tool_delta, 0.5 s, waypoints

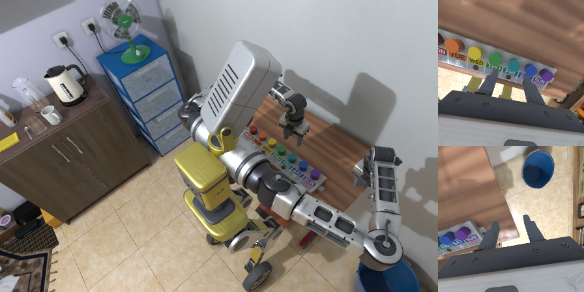R 392 937 480, 0 100 0, 54 0 -84, 51. L 176 905 717, 1 100 0, 71 -1 -70, 52. Base. Camera 1047, -12 78 62, 99 15 0

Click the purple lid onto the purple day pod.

R500500500500500500500 L527307500501499500500 B500500500
